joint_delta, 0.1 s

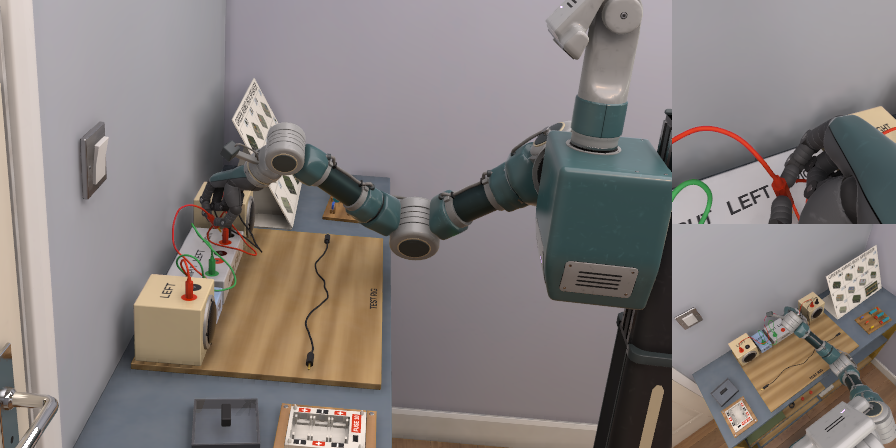R joints 46 22 -24 93 6 -94 66, 683 -191 125, 26 17 -95, 72 -69 8, 2, tips 17 34 106, 19 57 108, 7 45 63, -10 42 56, -22 41 51. Torso joints 651. Base. Camera 296 1306 776, 10 -92 -38, -99 -13 6

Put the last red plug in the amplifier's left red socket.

R449492536543495546558499t501504498i501496498m500500500r500500500l501499501
